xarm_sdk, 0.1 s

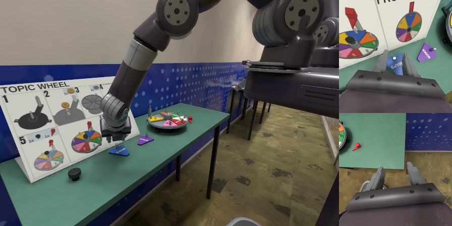R 479 -314 187, 54 31 -78, 50 -87 0, 62. L 444 473 60, 64 -14 -76, -21 -98 0, 40. Base. Camera -139 621 361, 78 -53 -32, -55 -83 3
right.set_servo_cartesian([479.4, -314.2, 186.5, 179.8, -38.3, 29.9])
right.set_gripper_position(561)
left.set_servo_cartesian([444.5, 473.0, 59.8, 179.7, -41.0, -11.8])
left.set_gripper_position(363)
base.move(0.0, 0.0, 0.0)

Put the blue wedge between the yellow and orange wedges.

right.set_servo_cartesian([479.3, -314.4, 186.4, 179.8, -38.3, 29.9])
left.set_servo_cartesian([444.9, 473.2, 59.0, 180.0, -40.9, -11.6])
